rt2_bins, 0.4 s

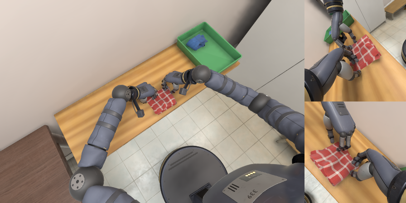R 557 -40 18, -10 15 -98, 90 43 -2, 20, tips 15 29 124, 24 65 125, 6 64 124, -10 41 65, -21 40 59. L 562 77 16, 1 -4 -100, -11 99 -4, 28, tips 15 -25 124, 24 -68 125, 7 -68 125, -10 -40 66, -21 -39 59. Base. Camera 303 191 751, 31 -16 -94, -48 -88 -1

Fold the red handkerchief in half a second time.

0 128 128 128 128 128 128 198 128 128 128 128 128 128 128 128 128 128 128 128 128 128 128 129 124 128 125 128 128 255 131 105 118 126 139 124 127 138 123 128 128 126 128 128 126 128 128 128
